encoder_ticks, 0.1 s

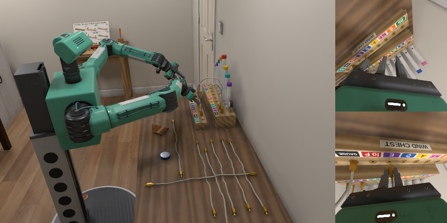R joints 90 -14 -105 59 56 -61 77, 728 228 93, 65 13 -75, -18 98 1, 15. L joints 117 67 -122 110 63 -45 1, 676 383 196, 71 -7 -70, 59 59 55, 26. Torso joints 526. Base. Camera 234 -1280 921, 17 86 -49, 97 -23 -6
3071,1893,855,2717,2684,1354,2926,15,3379,2808,663,3297,2767,1531,2058,26,526,0,0,2048

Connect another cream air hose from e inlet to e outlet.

3071,1894,855,2716,2685,1354,2925,0,3378,2808,663,3296,2767,1531,2058,26,526,0,0,2048
